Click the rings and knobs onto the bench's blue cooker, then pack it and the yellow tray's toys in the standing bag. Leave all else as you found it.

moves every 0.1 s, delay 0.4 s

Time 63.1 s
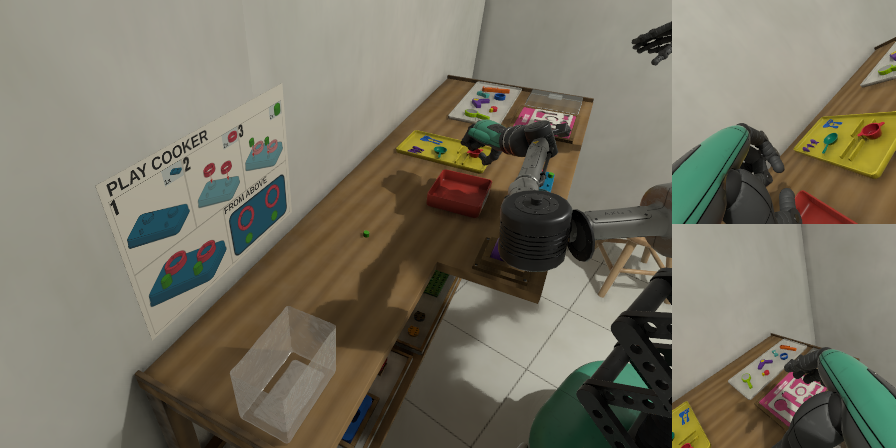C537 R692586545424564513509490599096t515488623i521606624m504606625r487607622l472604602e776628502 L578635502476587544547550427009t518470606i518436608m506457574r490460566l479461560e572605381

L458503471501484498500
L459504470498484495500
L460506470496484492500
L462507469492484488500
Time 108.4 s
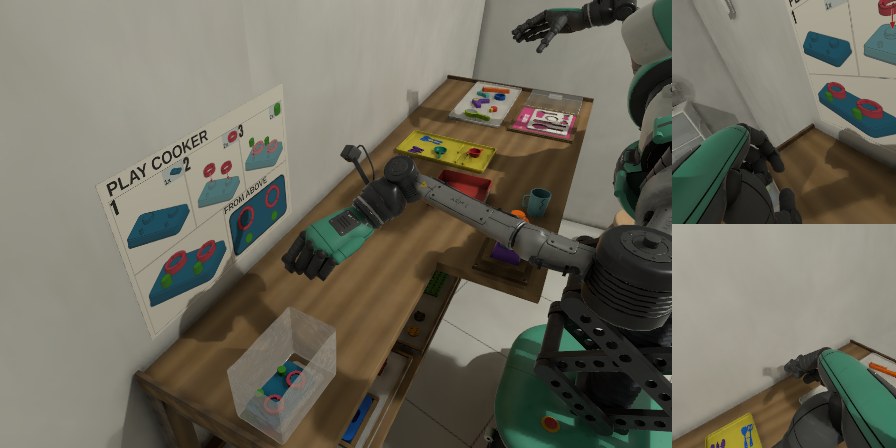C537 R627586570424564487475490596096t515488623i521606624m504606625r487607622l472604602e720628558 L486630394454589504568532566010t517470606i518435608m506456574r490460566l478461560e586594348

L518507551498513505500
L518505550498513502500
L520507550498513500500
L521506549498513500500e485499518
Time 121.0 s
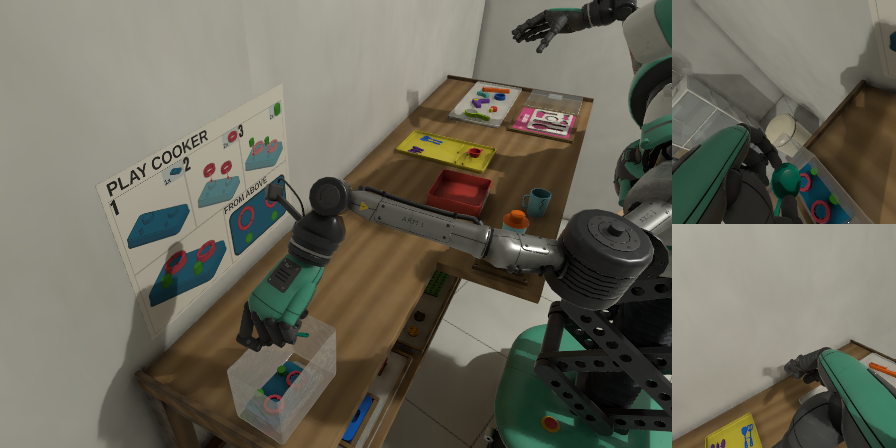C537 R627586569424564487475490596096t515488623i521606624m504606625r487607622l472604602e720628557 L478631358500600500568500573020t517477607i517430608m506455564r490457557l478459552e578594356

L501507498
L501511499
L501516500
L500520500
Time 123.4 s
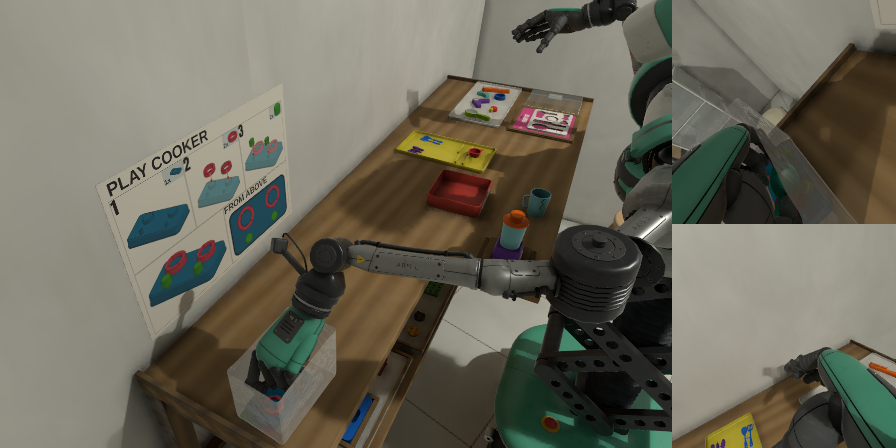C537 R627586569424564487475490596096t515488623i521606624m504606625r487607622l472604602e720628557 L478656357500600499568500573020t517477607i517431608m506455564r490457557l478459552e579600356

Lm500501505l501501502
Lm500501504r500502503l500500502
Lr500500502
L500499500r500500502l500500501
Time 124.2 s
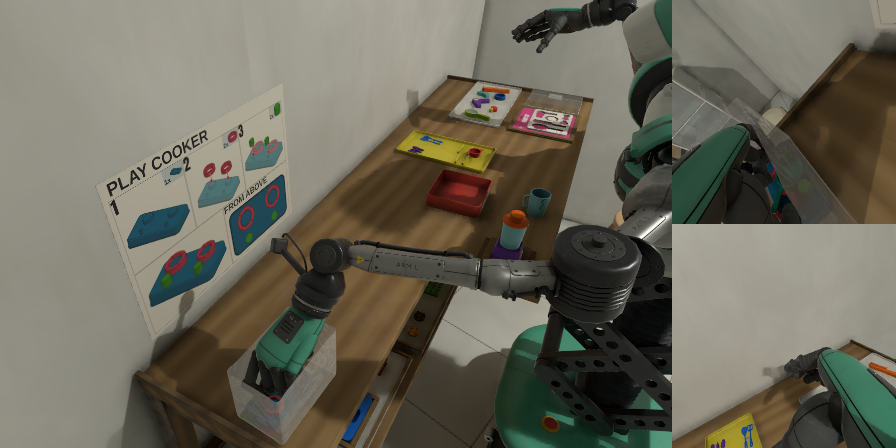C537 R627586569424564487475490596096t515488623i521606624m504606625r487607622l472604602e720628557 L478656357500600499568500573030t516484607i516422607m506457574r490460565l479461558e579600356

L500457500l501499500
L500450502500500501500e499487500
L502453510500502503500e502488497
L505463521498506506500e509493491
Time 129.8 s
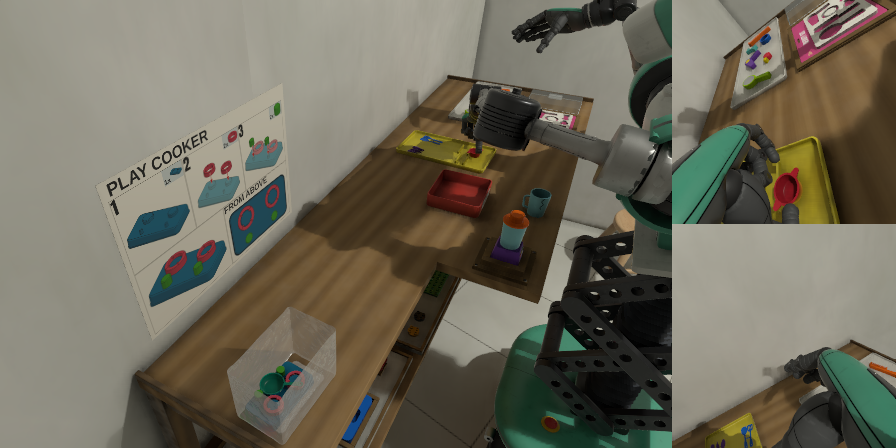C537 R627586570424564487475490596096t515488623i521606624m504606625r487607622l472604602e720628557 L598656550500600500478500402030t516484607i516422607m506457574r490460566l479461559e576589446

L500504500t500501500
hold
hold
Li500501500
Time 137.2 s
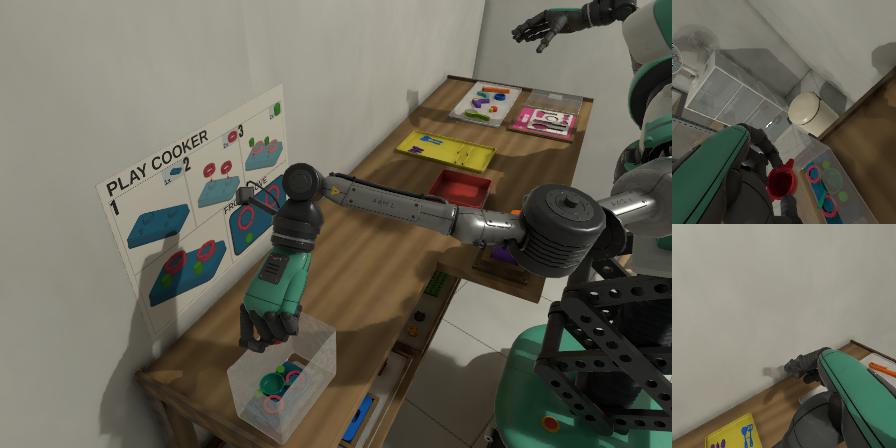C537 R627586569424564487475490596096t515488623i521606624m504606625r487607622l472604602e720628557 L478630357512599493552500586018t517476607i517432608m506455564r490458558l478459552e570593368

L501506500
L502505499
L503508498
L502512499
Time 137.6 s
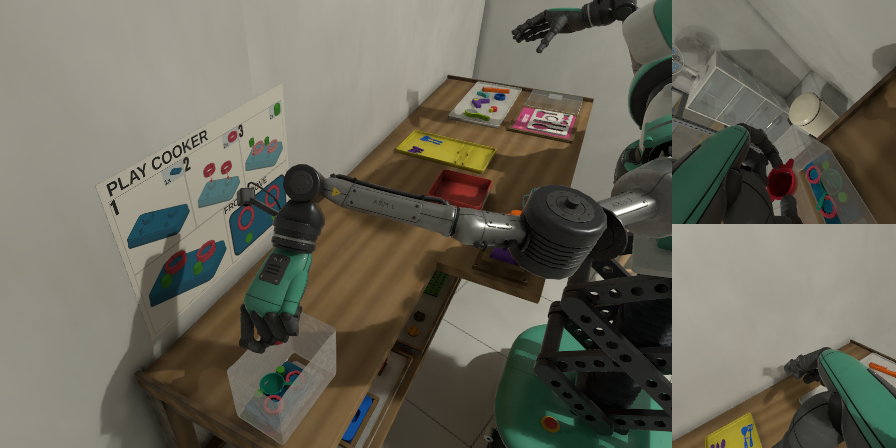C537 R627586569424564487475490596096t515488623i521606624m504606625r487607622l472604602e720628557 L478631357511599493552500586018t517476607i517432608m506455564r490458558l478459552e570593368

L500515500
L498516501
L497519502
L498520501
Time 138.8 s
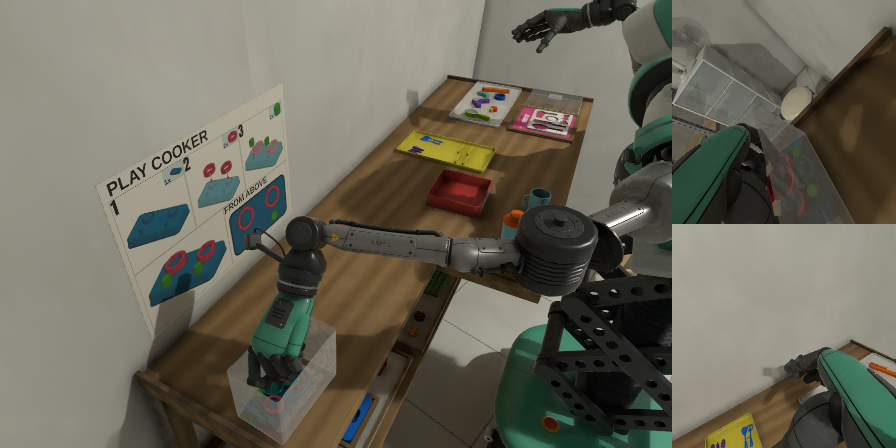C537 R627586569424564487475490596096t515488623i521606624m504606625r487607622l472604602e720628557 L479653357512599493552500585018t517476607i517432608m506455564r490458558l478459552e571600368

hold
Lt500497499r500499500
Lt500499499i500502499m500500502r500500502l501500501
Lt498503500i499496500m500500506r501502503l501502503
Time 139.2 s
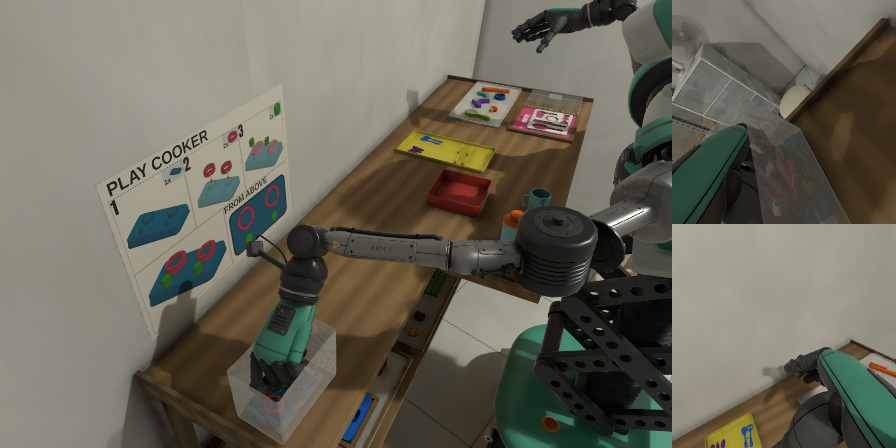C537 R627586569424564487475490596096t515488623i521606624m504606625r487607622l472604602e720628557 L479655357512599493552500585018t517476607i517432608m506455564r490458558l478459552e571600367

Lt499506500i499493500m500500506r500502506l501502506
Lt499506501i499493500m500500506r500500504l500501503
Lt500504500m500501505r500500504l500500502
Ll500500502
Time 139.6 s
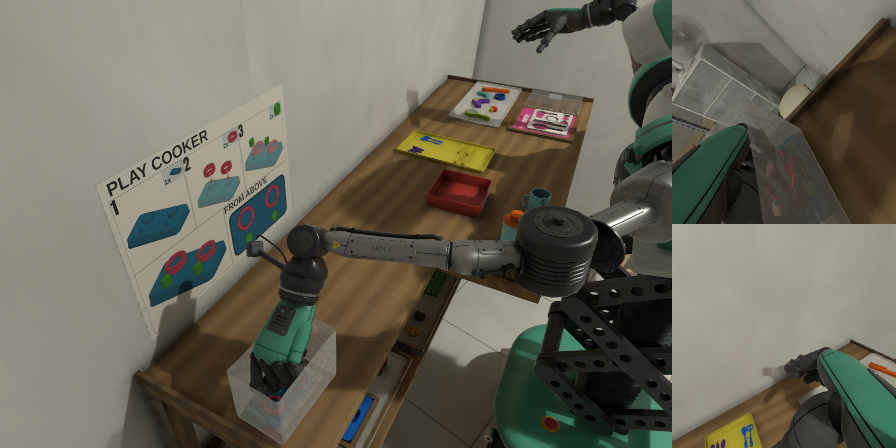C537 R627586569424564487475490596096t515488623i521606624m504606625r487607622l472604602e720628557 L479655357512599493552500585018t517476607i517431608m506456566r490458559l479459553e571600367

Lr500500502
Ll500500502
L500496500r500500501
L499491500
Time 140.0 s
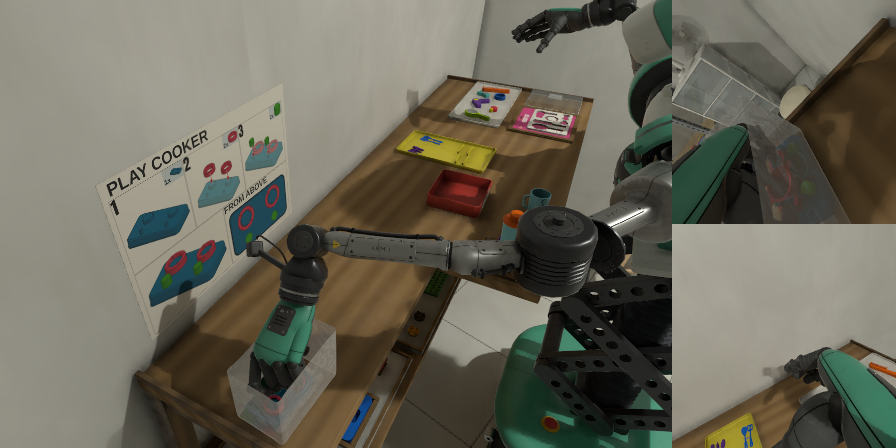C537 R627586569424564487475490596096t515488623i521606624m504606625r487607622l472604602e720628557 L479655357512599493552500585028t516483607i516424608m506457574r490460565l479461558e571600367

L499483500
L498475501
L499464500
L500456501
L504454502
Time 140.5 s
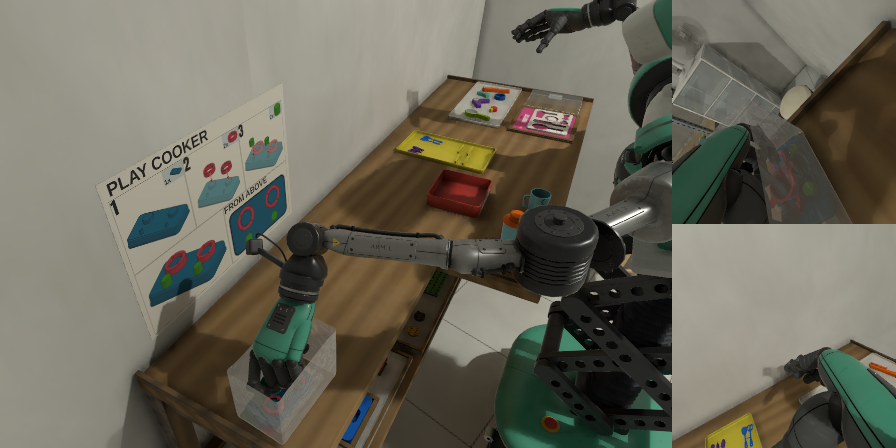C537 R627586569424564487475490596096t515488623i521606624m504606625r487607622l472604602e720628557 L479652356512599493552500585028t516483607i516424608m506457574r490460566l478461559e571599367

L509458504
L519471508
L528486512499500500500
L529496511
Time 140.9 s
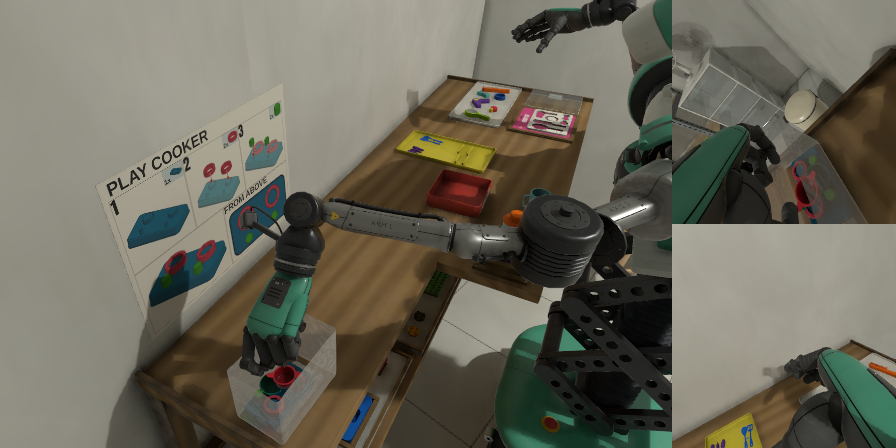C537 R627586569424564487475490596096t515488623i521606624m504606625r487607622l472604602e720628557 L478639357512599493552500585028t516483607i516424608m506457574r490460566l478461559e571595368

L523500509
L512501506
hold
hold
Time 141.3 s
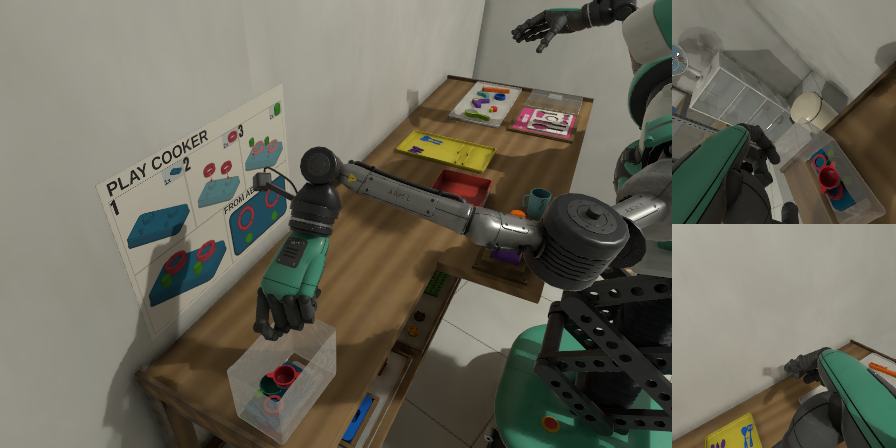C537 R627586570424564487475490596096t515488623i521606624m504606625r487607622l472604602e720628557 L486626360511599492552501585028t516483607i516424608m506457574r490460566l478461559e575593361

L500500500
B500499499
B500493491
B499480476
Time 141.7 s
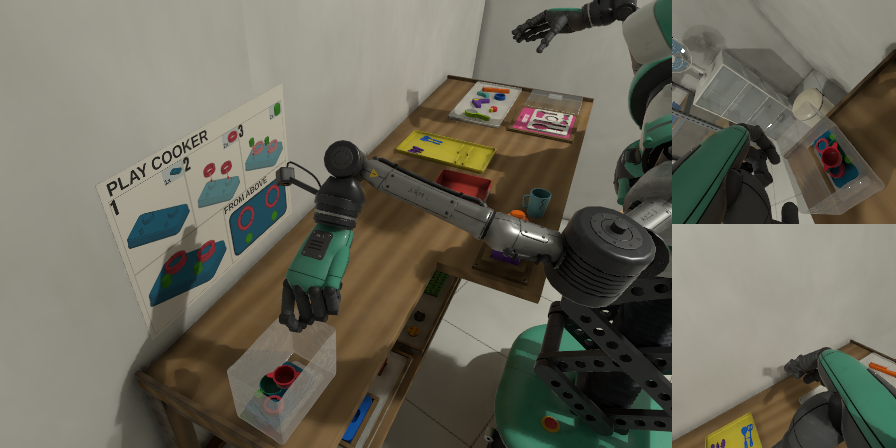C537 R627586570424564487475490596096t515488623i521606624m504606625r487607622l472604602e720628557 L492626363512599492552501585028t516483607i516424608m506457574r490460566l478461559e578593356

B498467460
B498456448
B497449439
B496447436
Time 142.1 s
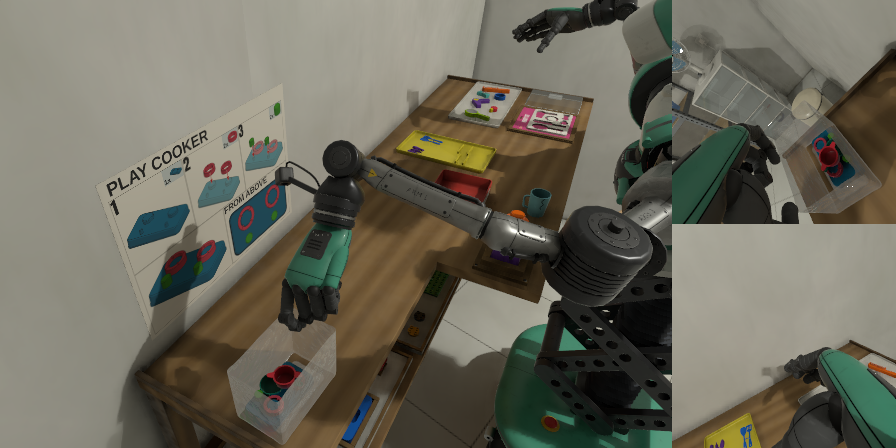C537 R628586570424564488476489597096t515488623i521606624m504606625r487607622l472604602e722628558 L491627365512599492553500585028t516483607i516424608m506457574r490460566l478461559e578593359

B496449438
B497455445
B498464456
B499477472
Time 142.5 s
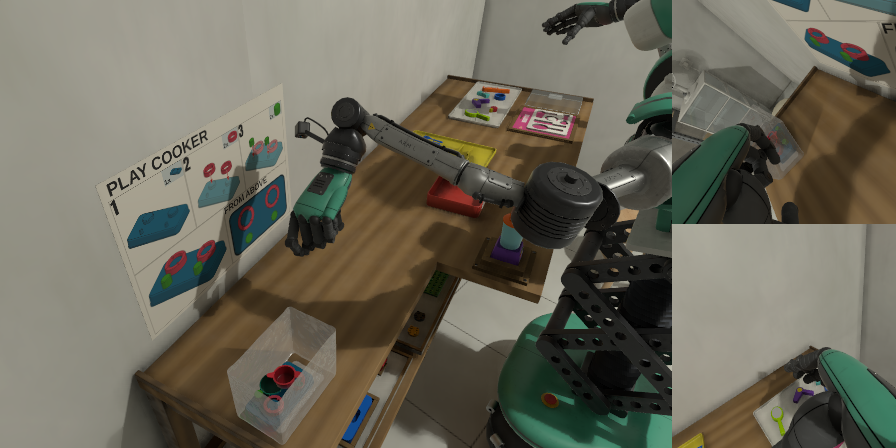C537 R663586595423564501493490599096t515488623i521606624m504606625r487607622l472604602e757628566 L493626416511599490567500574028t516483607i516424608m506457574r490460566l478461559e577593399

B500490488
hold
hold
hold
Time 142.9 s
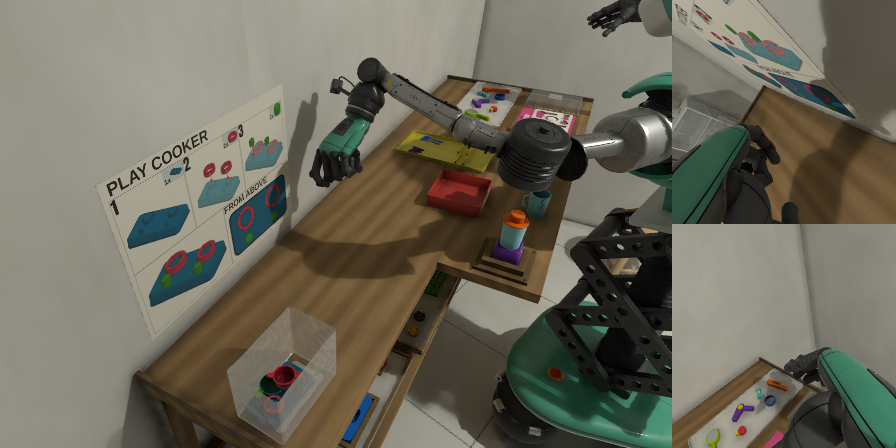C537 R697586610424563513508490599096t515488623i521606624m504606625r487607622l472604602e781628568 L502625459508599488577501564028t516483607i516424608m506457574r490460566l478461559e581593425

hold
hold
hold
hold
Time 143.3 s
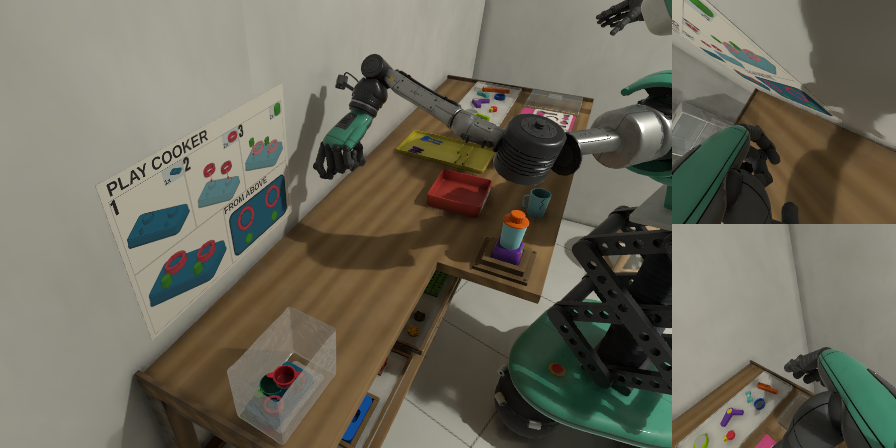C537 R698586610424564514509489599096t515488623i521606624m504606625r487607622l472604602e782628568 L501627460509599489578500563028t516483607i516424608m506457574r490460566l478461559e581593426

hold
hold
L504492506t501496500i501504500
L506487511500501500500t501495500i501505500
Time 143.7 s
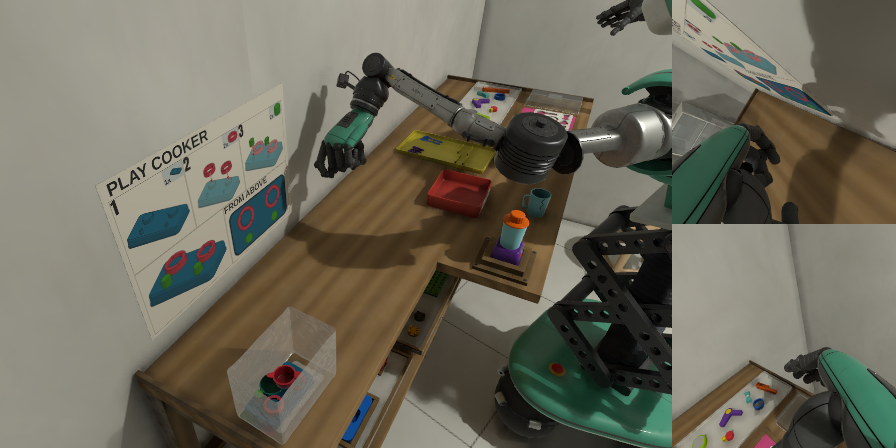C537 R699586611424564514509490599096t515488623i521606624m504606625r487607622l472604602e782628568 L502626461509599489578501563028t516483607i516424608m506457574r490460566l478461559e581593426

L509491515500509500500t501495500i501505500
L511498518501518499500i500505500
L515504525502524498500i500505500
L519507532502527498500t500499500i500505500
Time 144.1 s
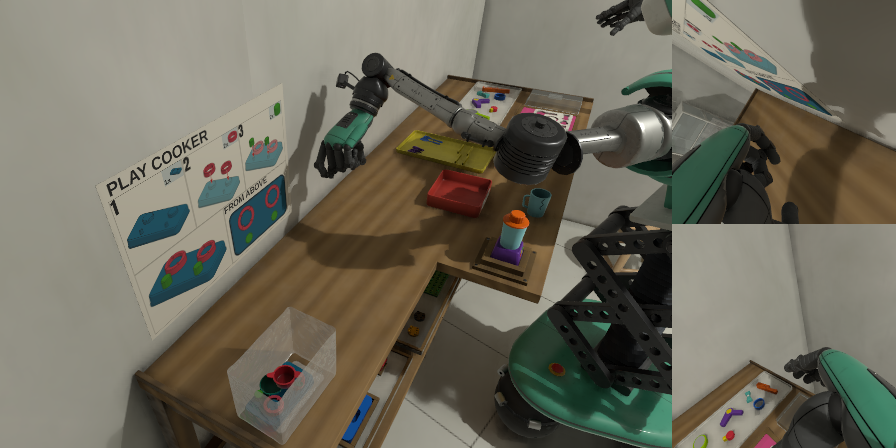C537 R698586610424564514509490599096t515488623i521606624m504606625r487607622l472604602e782628568 L503624462508599489578500563025t516481607i517426608m506457574r490460566l478461559e581593427

L521509536501528498500t500504500i501505500
L521509536501527498500i501505500
L521509536502527498500i501505500
L521509535503528498500i501505500
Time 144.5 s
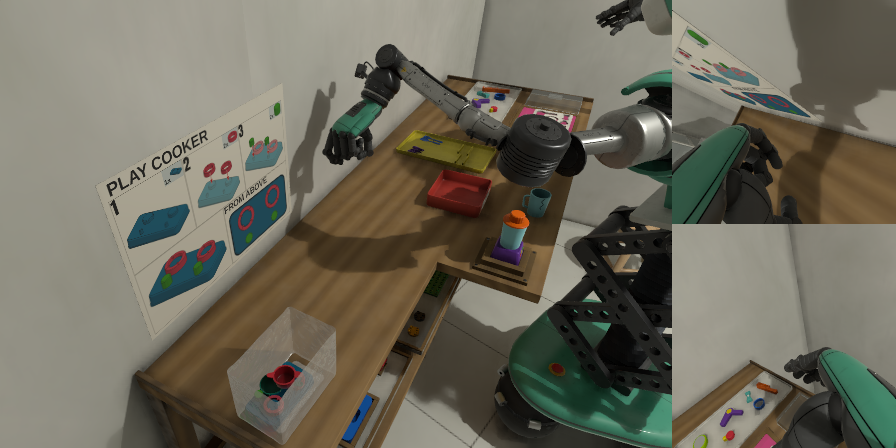C537 R698586610424564514509490599096t515488623i521606624m504606625r487607622l472604602e782628568 L507623470507599488590499543018t517477607i517431608m506457574r490460566l478461559e582593424

L521509537503528498500i500505500
L522509538502528498500i500505500
L522510539502528498500i500505500
L522510538502527498500i501505500e497499506
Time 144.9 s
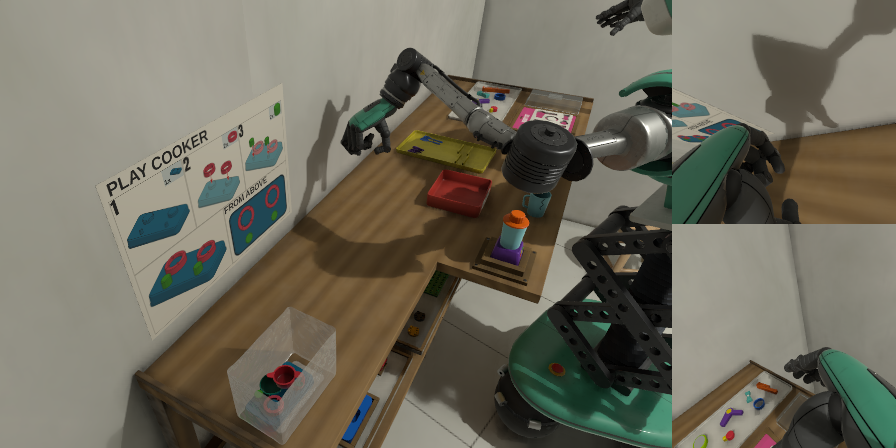C537 R698586611424564514509490599096t515488623i521606624m504606625r487607622l472604602e782628568 L516627486504599487600496503019t517481607i518437608m506457574r490460566l478461559e583594421

L522510537502527498500i501505500
L521509537502528498500t500498500i500502499
L521509537502528498500t500494499i500503498m500500497r500500497l501500498
L521509537502528498500t500495500i500502500m500499500r499500500l500501500
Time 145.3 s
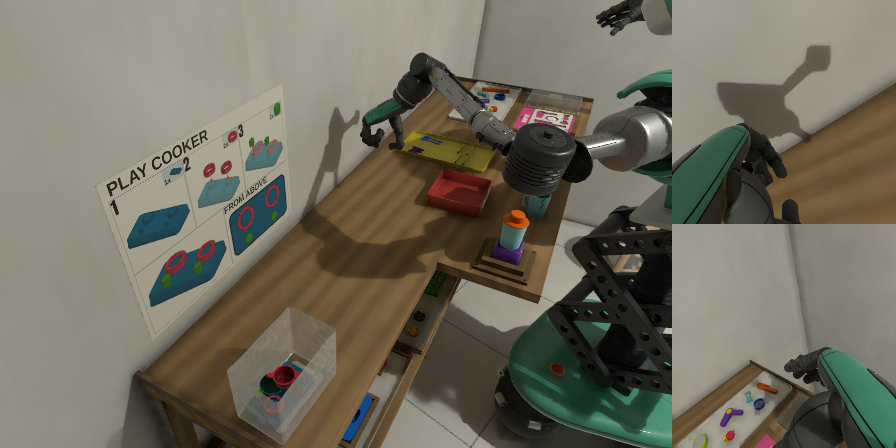C537 R698586611424564514509490599096t515488623i521606624m504606625r487607622l472604602e782628568 L526632502501599488592494462016t517481607i518443608m506457574r490460566l478461559e583595421

L521509537502528498500t500495500m500500501r500500501
L521510537502528498500t501495500l500500501
L521510537503527498500t501495500
L521510538503527498500t501495500
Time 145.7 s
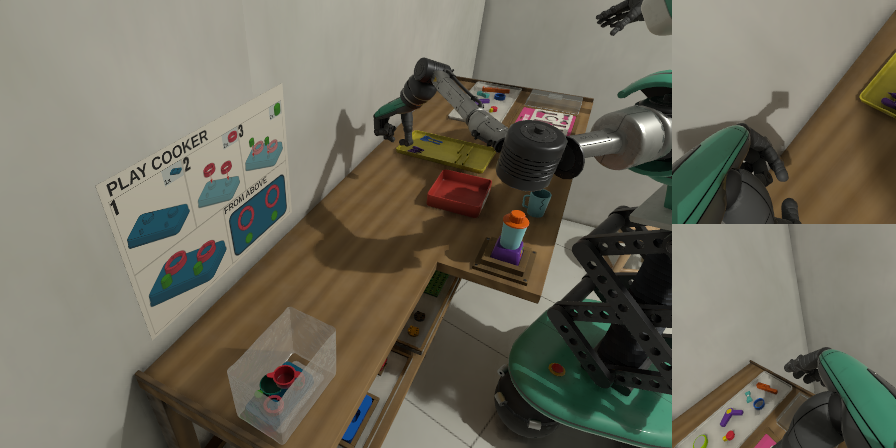C537 R698586610424564514509490599096t515488623i521606624m504606625r487607622l472604602e782628568 L535636518499599490569493428012t517479607i519448607m506457574r490460565l479461559e581596426

L521510538502528498500t500495500e495505530
L521509537502528498500t500495500e496505533
L521508536502527498500t500495500e498507535
L521510536502527498500t500495500e500509539
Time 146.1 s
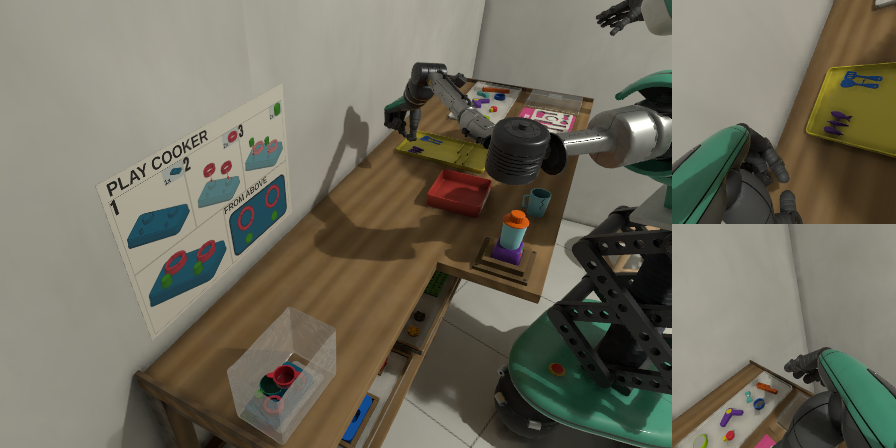C537 R698586611424564514509490599096t515488623i521606624m504606625r487607622l472604602e782628568 L546641536498600493529494404003t517471607i519449608m506457574r490460566l479461559e578599438

L520510536502528499500t500495500e502508543
L520509536502528499500t500495499
L518508533502528498500t500495499
L517509530502526498500t500499499i500502499
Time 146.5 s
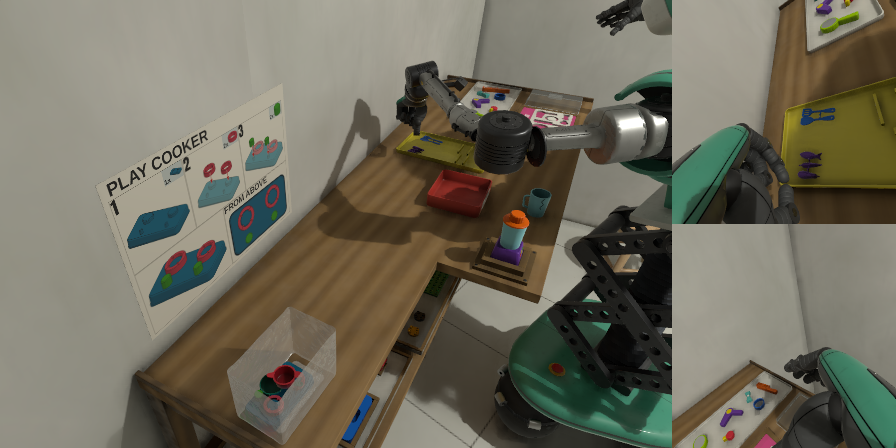C537 R698586611424564514509490599096t515488623i521606624m504606625r487607622l472604602e782628568 L554644550498600496493496400000t518465607i519449608m506457574r490460566l479461559e577601449

L514511524502520499500t500498498i500503498m500500498r500500498l500500499
L511512518501513500500i501503498m500500497r500500497l500500497
L507513511500506500500m500500497r500500497
L503514506m500500497r500500497l501499498
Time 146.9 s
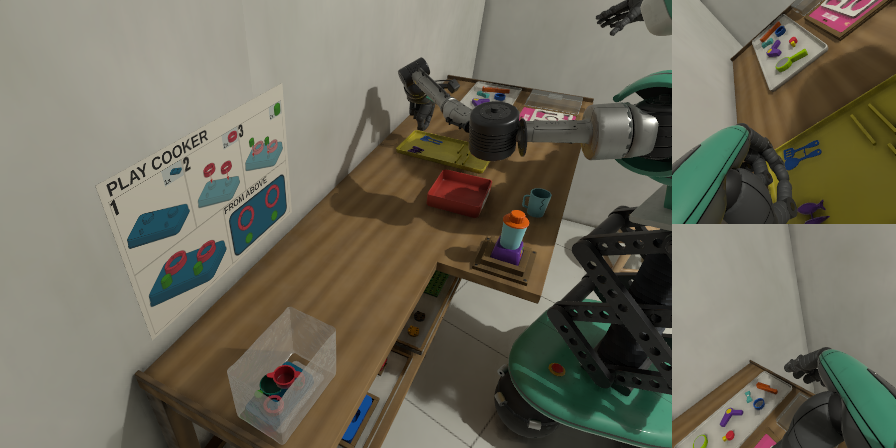C537 R698586611424564514509490599096t515488623i521606624m504606625r487607622l472604602e782628568 L562648566499600499453498412000t517461607i519448609m506457574r490460566l479461559e580604470

L501509502m500500497r500499498l501499498
Lr500499498
Ll500500499
hold
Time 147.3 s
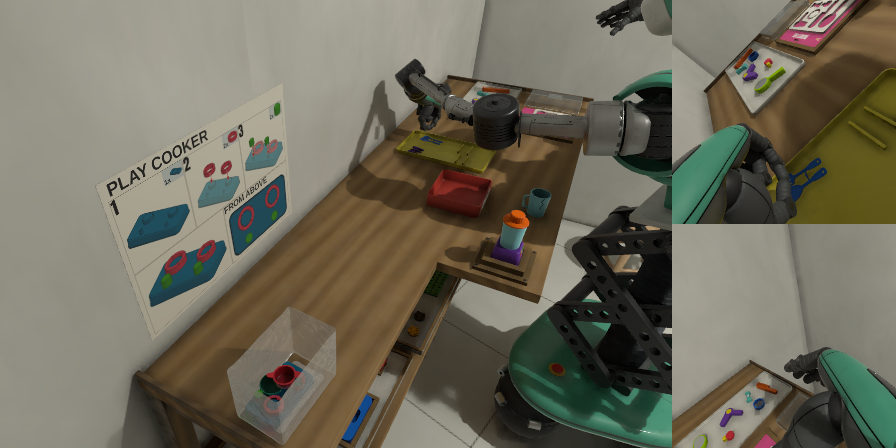C537 R698586611424564514509490599096t515488623i521606624m504606625r487607622l472604602e782628568 L568654574500600500435500424000t517461606i520449608m506457571r490460563l478461557e586607484

L500500499
L500501499
L500502498
L501503497
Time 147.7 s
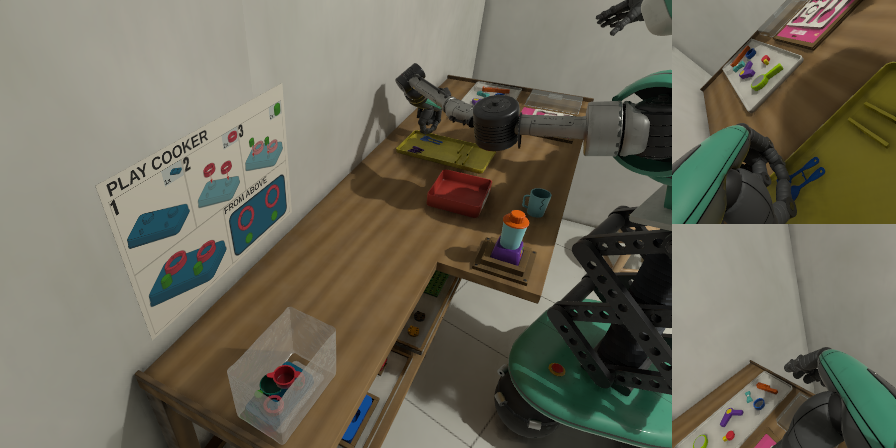C537 R698586611424564514509490599096t515488623i521606624m504606625r487607622l472604602e782628568 L568656575500600500435500424000t517461606i520449608m506457569r490459561l479460555e586607484

L501503496
L501503496
L501503496t500499499
L501504497
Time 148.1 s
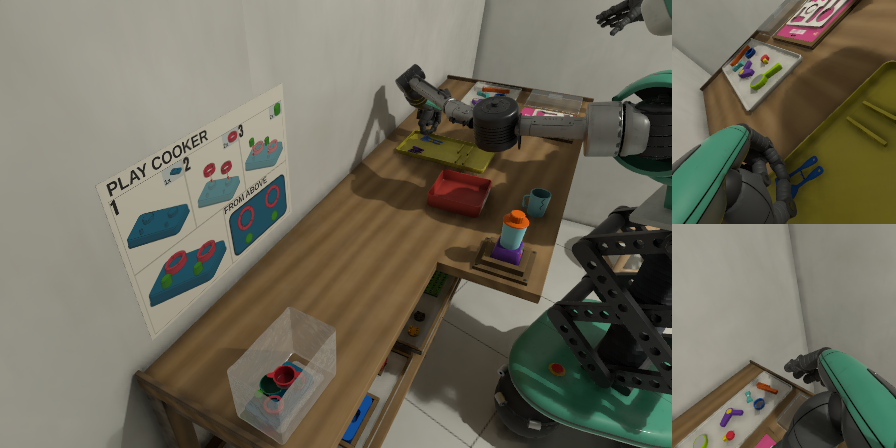C537 R698586611424564514509490599096t515488623i521606624m504606625r487607622l472604602e782628568 L568656574500600500435500424000t517461606i520449608m506457569r490459561l479460555e586608483

L501504498
L500504498501500501500
L500504498
L501505498500500500500
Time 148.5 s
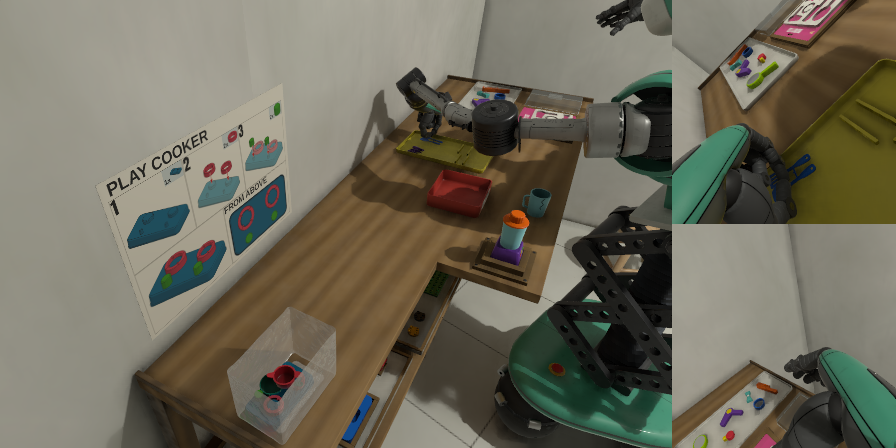C537 R698586611424564514509490599096t515488623i521606624m504606625r487607622l472604602e782628568 L568658572500600500435500424000t517461606i520449608m506457569r490459561l479460555e585609481

L501505498
L500505499
L500504499
L500505500
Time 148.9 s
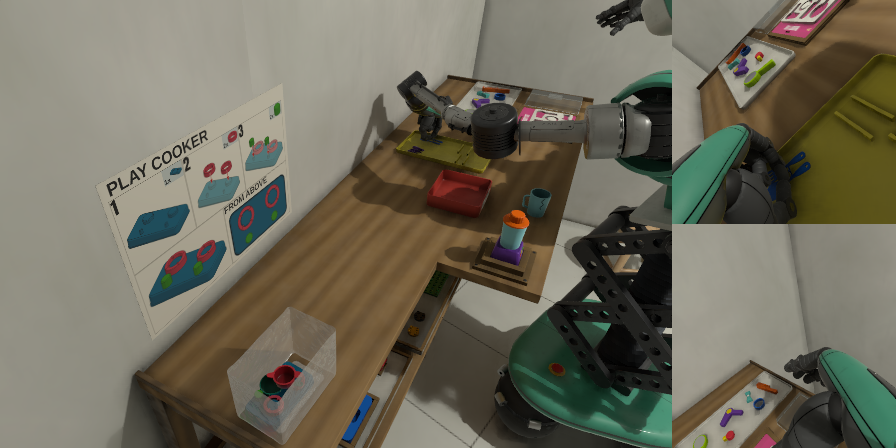C537 R698586611424564514509490599096t515488623i521606624m504606625r487607622l472604602e782628568 L568660572499600501435500424000t517461606i520449608m506457569r490459561l479460555e584610480

L500505500
L500506500
L500499500
Lm500499499
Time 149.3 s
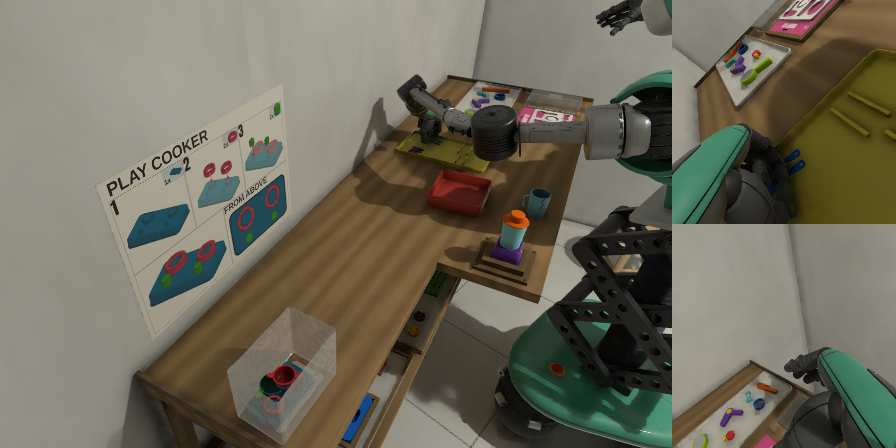C537 R698586611424564514509490599096t515488623i521606624m504606625r487607622l472604602e782628568 L569662571500600500435500424000t517461606i520450607m506457569r490459561l479460555e584611479

Li500501500
L500500499i500501499
hold
hold
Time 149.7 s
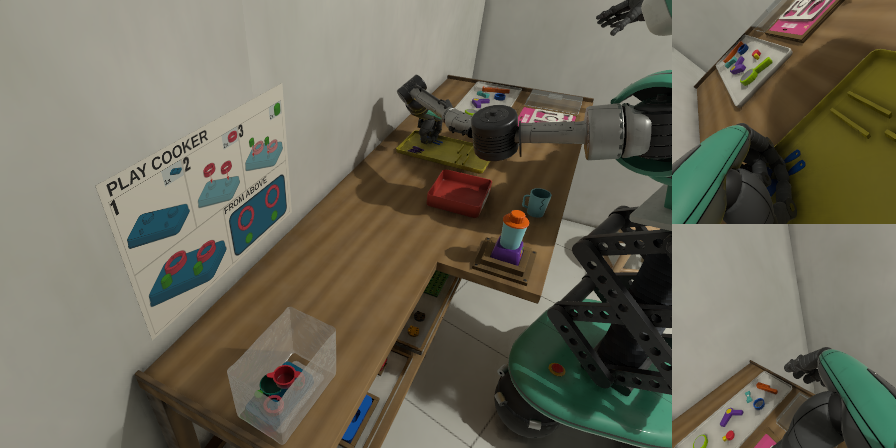C537 R698586610424564514509490599096t515488623i521606624m504606625r487607622l472604602e782628568 L569662572500600500435500424000t517461606i520450607m506457569r490459561l479460555e585611480

hold
L500501500
L500501499
L501501496
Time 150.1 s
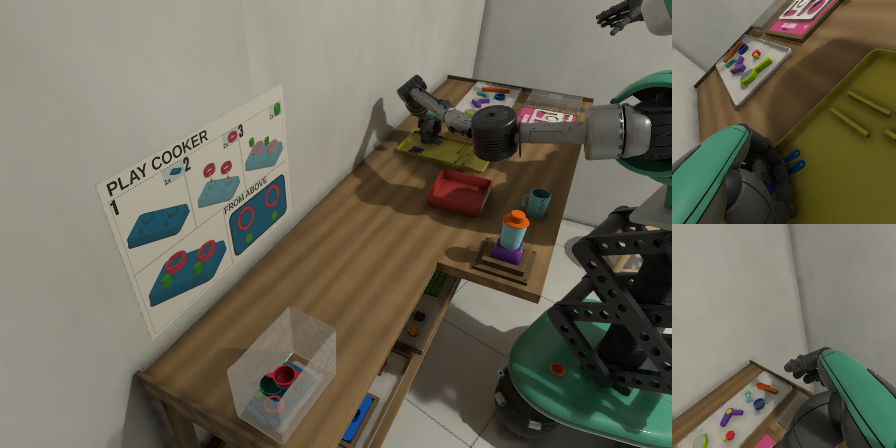C537 R698586611424564514509490599096t515488623i521606624m504606625r487607622l472604602e782628568 L569662571500600500435500424000t517461606i520450607m506456568r490459561l479460555e584611479

L502501492
L503501488
L503501486
L503501487
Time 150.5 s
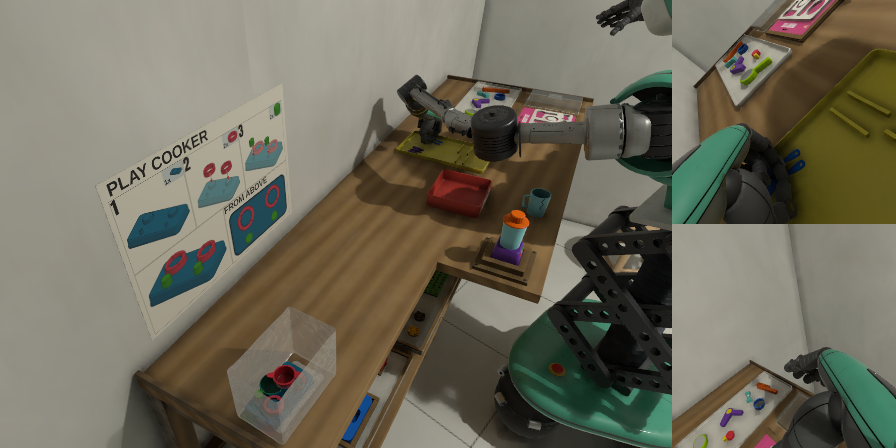C537 R698586611424564514509490599096t515488623i521606624m504606625r487607622l472604602e782628568 L569662571500600500435500424000t517461606i520450607m506456568r490459561l479460555e584611479

L503501488
L503501490
L502501493
hold
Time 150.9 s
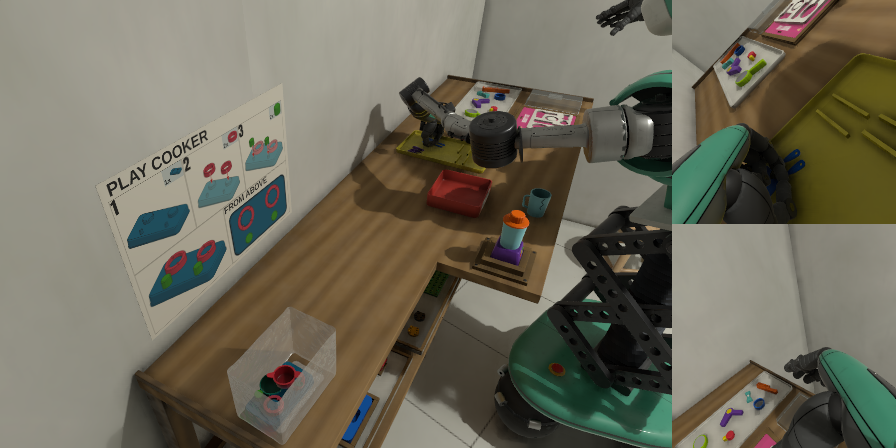C537 R698586610424564514509490599096t515488623i521606624m504606625r487607622l472604602e782628568 L570662566499600500435500424000t517461606i520450607m506456568r490459561l479460555e582612472

hold
hold
L500496500t501499500i500499501m500500501
L501492500t500505501i499492501m500500502r500500502l500500502
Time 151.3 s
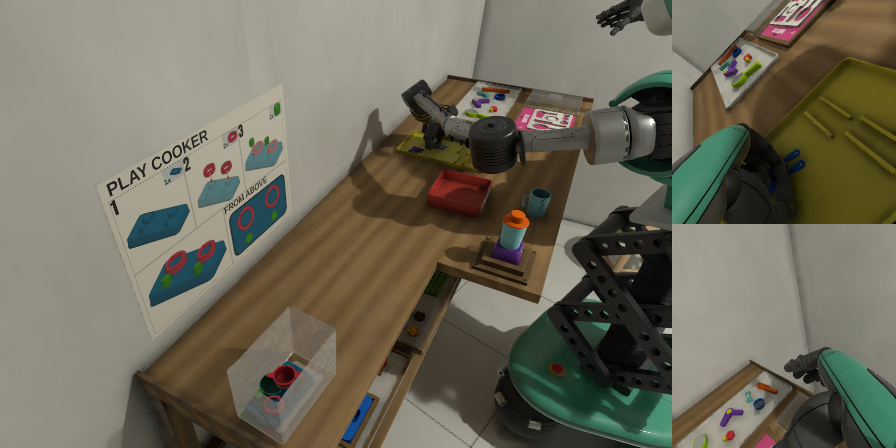C537 R698586610424564514509490599096t515488623i521606624m504606625r487607622l472604602e782628568 L571662563500600500435500424000t517461606i520450607m506456568r490459561l479460555e581613469

L506491502t500511501i498484501m500501505r500501504
L510492503t500513501i498483500m500501505r500501505
L509493503t500510501m500500504r500500502l500500502
L506495502t500505500i499495500r500500501
L503497501
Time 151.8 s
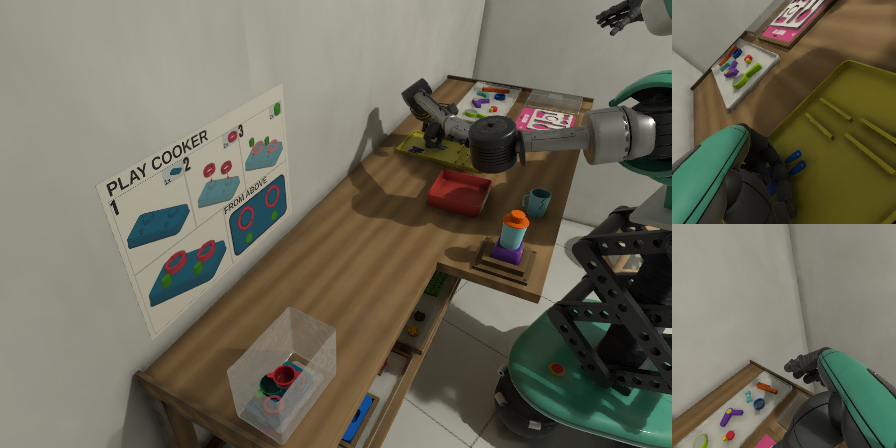C537 R698586611424564514509490599096t515488623i521606624m504606625r487607622l472604602e782628568 L571661563500600500435500424000t517462606i519447607m506456569r490459561l479460555e581612468

Lt500500499i500501500l500500501
Li500501500
Ll500501501
L500500500l501501501
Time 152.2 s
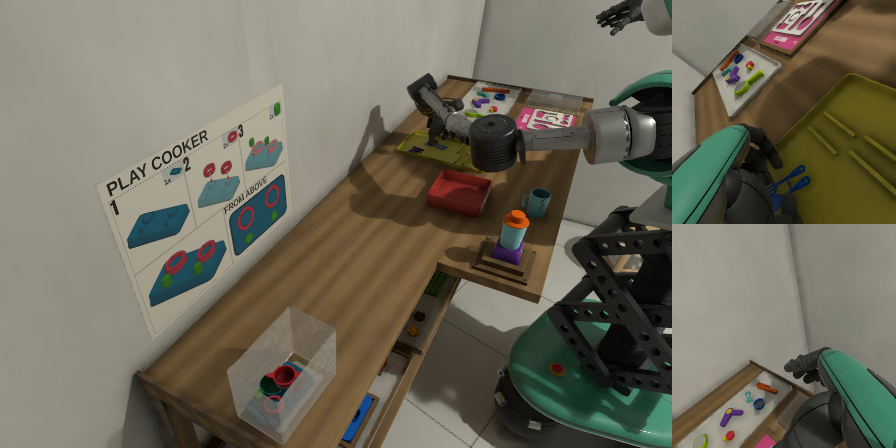C537 R698586611424564514509490599096t515488623i521606624m504606625r487607622l472604602e782628568 L574658564500600500435500424017t517475607i517431608m506456574r490460565l478460558e581611468

L500501501500502499500
L500502501499503499500
L500504501
L500505500
L500505500
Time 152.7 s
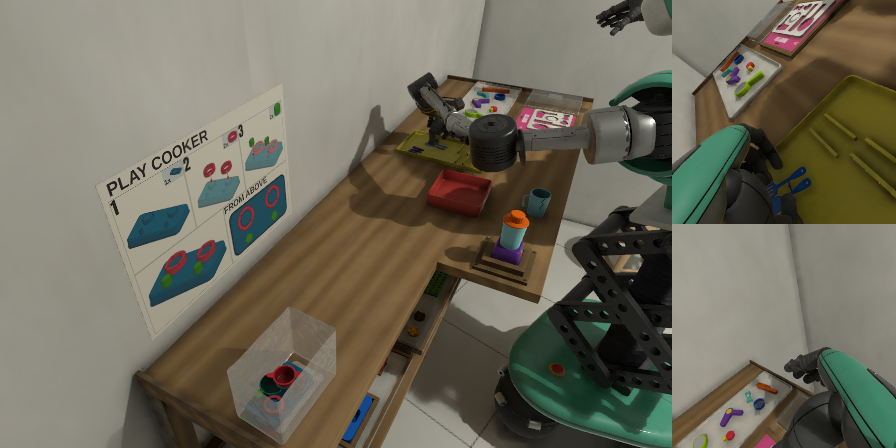C537 R698586611424564514509490599096t515488623i521606624m504606625r487607622l472604602e782628568 L574658564500600500435500424017t517475606i517431608m506456574r490460566l479461560e581612469

L500505500
L500505500
L500505500
L500504500
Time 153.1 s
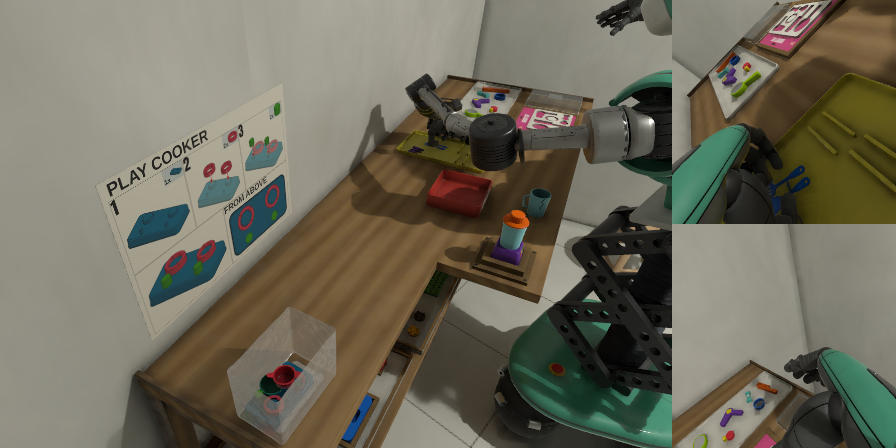C537 R698586611424564514509490599096t515488623i521606624m504606625r487607622l472604602e782628568 L574660564501600499433500426017t517475606i517431608m506456574r490460566l479461560e581612470

L500505499
L500505499
L500500500
L500499500
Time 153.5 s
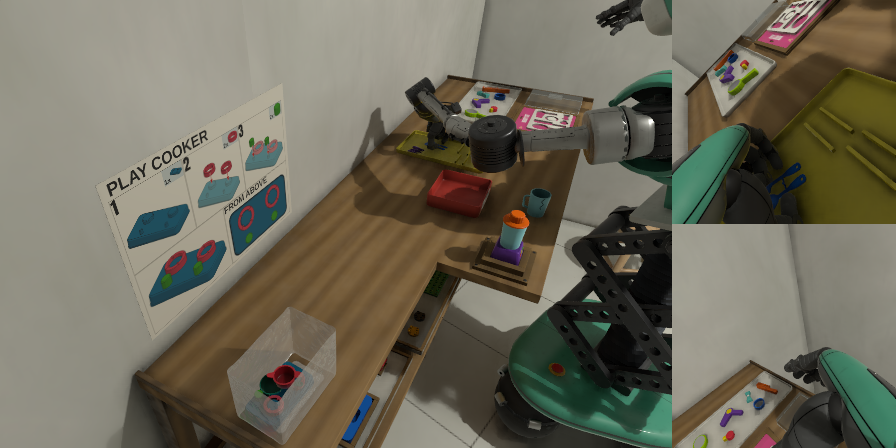C537 R698586611424564514509490599096t515488623i521606624m504606625r487607622l472604602e782628568 L574662564501600499433500426017t517475606i517431608m506456574r490460566l479461560e582613470

Li500499501
hold
hold
hold
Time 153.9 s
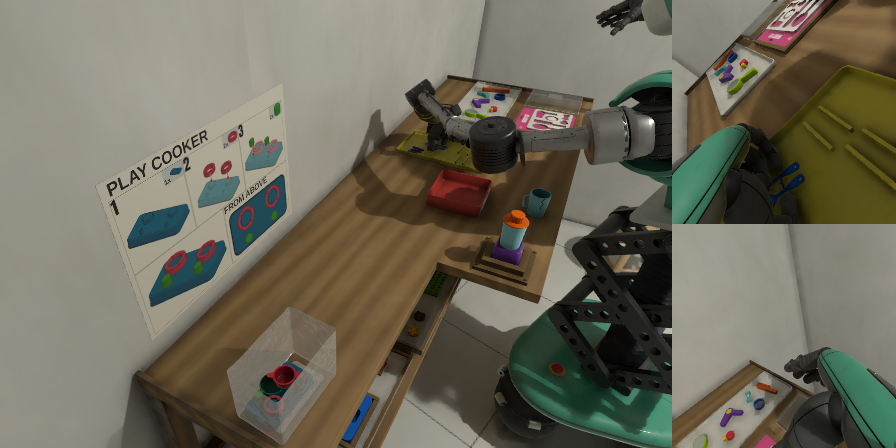C537 R698586610424564514509490599096t515488623i521606624m504606625r487607622l472604602e782628568 L575663565501600499433500426017t517475606i517431607m506456574r490460566l479461560e582613470

Lt500499500i500501500
L500500499t500495500i500505500
hold
Li500505500
Lt500498500i500505500
Li500505500
